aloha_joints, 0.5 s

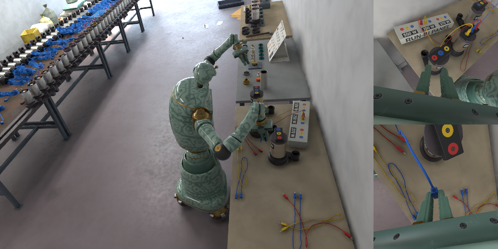R joints 94 73 -52 112 148 -143 21, 457 -393 283, 20 -1 -98, 94 -29 19, 12. L joints 86 79 -32 107 155 -110 16, 450 338 388, 37 -59 -72, -84 -54 1, 19. Torso joints 244. Base. Camera 232 -1660 1428, -13 78 -61, 99 3 -17
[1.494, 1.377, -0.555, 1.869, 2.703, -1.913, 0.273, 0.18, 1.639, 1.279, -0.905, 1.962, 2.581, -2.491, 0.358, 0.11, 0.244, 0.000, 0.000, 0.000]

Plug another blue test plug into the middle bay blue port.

[1.494, 1.379, -0.554, 1.871, 2.704, -1.912, 0.273, 0.18, 1.637, 1.283, -0.903, 1.968, 2.581, -2.487, 0.357, 0.00, 0.244, -0.029, 0.033, 0.092]
